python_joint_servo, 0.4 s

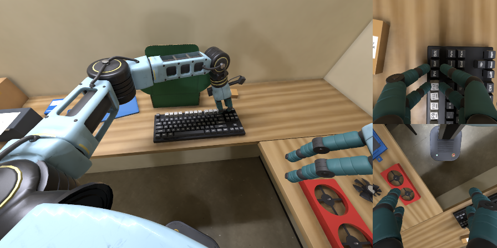R joints 118 51 -72 128 129 -108 -4, 284 -152 1255, 0 0 -100, 0 100 0, 112, tips 19 -66 131, 19 66 131, -19 66 131, -19 -66 131. L joints 90 26 -92 71 -85 71 -104, 599 74 1047, 15 -26 -95, -86 -52 1, 16, tips 19 16 131, 19 -16 131, -19 -14 130, -19 14 131. Torso joints 780. Base. Camera 124 32 1476, 58 27 -77, 42 -91 0
right.servo_j([2.054, 0.894, -1.264, 2.226, 2.258, -1.885, -0.076])
right.gripper.move(0.112)
right.move_thumb(0.019, -0.066, 0.131)
right.move_index(0.019, 0.066, 0.131)
right.move_middle(-0.019, 0.066, 0.131)
right.move_ring(-0.019, -0.066, 0.131)
left.servo_j([1.569, 0.449, -1.601, 1.246, -1.484, 1.239, -1.816])
left.gripper.move(0.016)
left.move_thumb(0.019, 0.016, 0.131)
left.move_index(0.019, -0.016, 0.131)
left.move_middle(-0.019, -0.014, 0.130)
left.move_ring(-0.019, 0.014, 0.131)
torso.move(0.780)
base.move(0.000, 0.000, 0.000)

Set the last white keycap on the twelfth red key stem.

left.servo_j([1.580, 0.452, -1.596, 1.249, -1.479, 1.251, -1.814])
left.gripper.move(0.017)
left.move_thumb(0.019, 0.017, 0.131)
left.move_index(0.019, -0.017, 0.131)
left.move_middle(-0.019, -0.015, 0.130)
left.move_ring(-0.019, 0.014, 0.129)
